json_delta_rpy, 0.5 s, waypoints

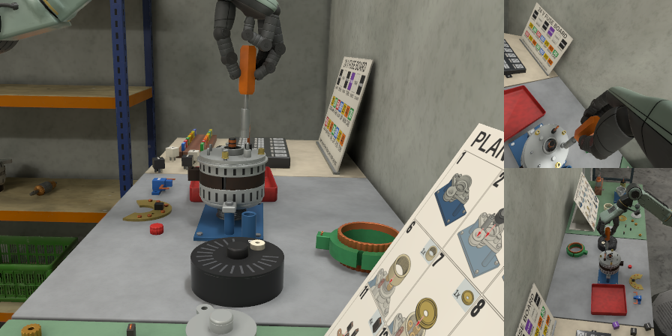R 612 -213 287, 0 0 -100, 99 -16 0, 20, tips 18 38 148, 31 76 150, 8 76 150, -13 51 67. Base. Camera 238 -950 323, 45 86 -25, 89 -46 2

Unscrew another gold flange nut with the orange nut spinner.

{"arm": {"position": {"x": 20.4, "y": 4.3, "z": -3.0}, "rotation": {"roll": -0.3, "pitch": 0.3, "yaw": -21.1}, "grip": 0.04, "thumb": {"thumb_x": 1.6, "thumb_y": 22.3, "thumb_z": -7.2}, "index": {"index_x": -1.6, "index_y": -9.8, "index_z": -2.8}, "middle": {"middle_x": -0.4, "middle_y": -12.1, "middle_z": -5.0}, "ring": {"ring_x": 0.0, "ring_y": 0.0, "ring_z": -0.1}}}
